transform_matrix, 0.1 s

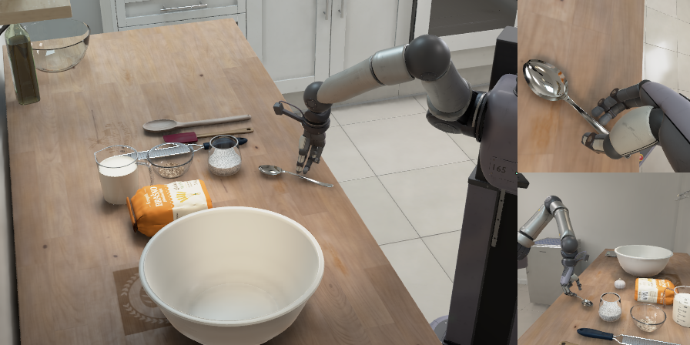R 251 -454 935, 51 -6 -86, -85 -13 -50, 20, tips 12 23 105, 20 56 105, 5 55 105, -9 34 55. Camera 1770 297 2038, -73 -41 -55, -49 87 -1
matrix: 0.085 -0.854 0.513 0.251 -0.989 -0.135 -0.060 -0.454 0.121 -0.503 -0.856 0.935; gripper: 0.020; thumb: 0.012 0.023 0.105; index: 0.020 0.056 0.105; middle: 0.005 0.055 0.105; ring: -0.009 0.034 0.055

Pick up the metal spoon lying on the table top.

matrix: 0.085 -0.854 0.513 0.251 -0.989 -0.135 -0.061 -0.455 0.121 -0.502 -0.856 0.929; thumb: 0.012 0.023 0.104
